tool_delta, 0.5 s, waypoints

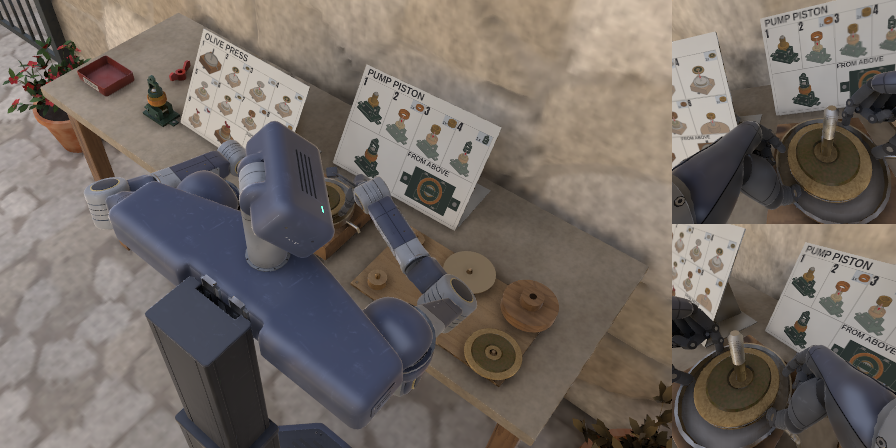R 30 1228 1116, -39 91 15, 35 0 94, 34, tips 15 13 125, 15 81 125, 6 44 74, -10 40 66, -22 39 60. L -102 1227 1163, 39 91 -15, -35 0 -94, 33, tips 14 -14 125, 15 -80 126, 6 -44 75, -10 -40 66, -21 -39 60. Base. Camera 1315, 0 76 65, 100 0 0

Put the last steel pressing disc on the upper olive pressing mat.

R527499400500500500499t500500500i500500500m500500500r500500500l500500500 L554503412500500500501t500500500i501500500m500500500r500500500l501500500 B500500500
